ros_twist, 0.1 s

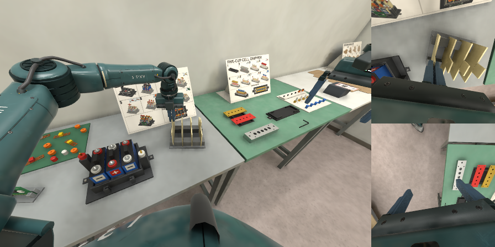R 451 -387 297, -1 -1 -100, 71 70 -1, 110. L 554 116 133, 0 -1 -100, 12 -99 1, 3. Base. Camera 114 8 495, 75 8 -66, 10 -99 0

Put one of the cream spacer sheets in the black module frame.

right_twist: {linear: {x: 0.000, y: 0.000, z: 0.000}, angular: {x: 0.00, y: 0.00, z: 0.00}}
right_gripper: {position: 0.110}
left_twist: {linear: {x: -0.080, y: 0.085, z: 0.171}, angular: {x: 0.00, y: -0.01, z: 0.13}}
left_gripper: {position: 0.000}
cmd_vel: {linear: {x: 0.000, y: 0.000}, angular: {z: 0.00}}
